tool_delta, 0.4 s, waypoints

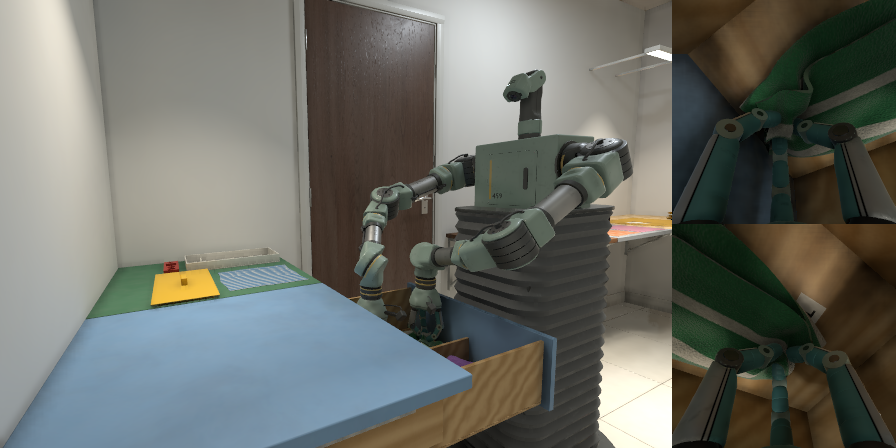R 86 453 903, -2 100 -1, -90 -3 -44, 8, tips 0 -11 144, 6 8 143, -15 1 145. L 256 452 982, -2 100 -1, -90 -2 -44, 12, tips 0 14 144, 18 -1 145, -4 -9 142. Base. Camera 1104, 0 11 99, 100 2 0

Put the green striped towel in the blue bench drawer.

R500502502500500500514t500489503i513503504m496510502 L500499502499499501488t500497500i487498496m499505499 B500500500
